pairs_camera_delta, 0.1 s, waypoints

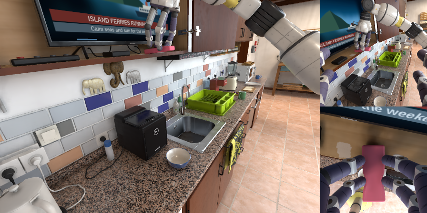R -10 -318 730, -22 84 49, 46 -35 81, 37, tips 29 -32 235, 29 31 234, -29 32 235, -29 -32 235. L -3 -227 183, 20 -31 93, 98 15 -16, 202, tips 29 117 235, 29 -117 234, -29 -117 234, -29 117 234. Camera 624, -7 -93 -37

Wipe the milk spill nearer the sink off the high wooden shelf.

R: position x=+50 y=-25 z=+53 rotation rx=-0.2 ry=+0.3 rz=-0.3 grip=-1 thumb thumb_x=+0 thumb_y=+0 thumb_z=+0 index index_x=+0 index_y=+0 index_z=+1 middle middle_x=+0 middle_y=-4 middle_z=-1 ring ring_x=+0 ring_y=+4 ring_z=-2 | L: position x=+0 y=+0 z=+1 rotation rx=-0.1 ry=+0.0 rz=+0.0
